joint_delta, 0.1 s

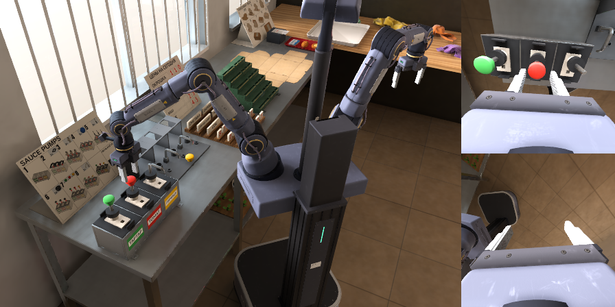R joints 42 -6 -20 87 -11 80 -62, 181 -566 377, 0 0 -100, 0 -100 0, 110. L joints 84 13 -3 84 -1 62 -42, 83 663 248, -1 1 -100, 71 -71 -1, 50. Torso joints 579. Base. Camera -1102 655 1232, 75 -24 -62, -30 -95 0

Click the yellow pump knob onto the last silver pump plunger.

L463450509523479528549500 B500500500
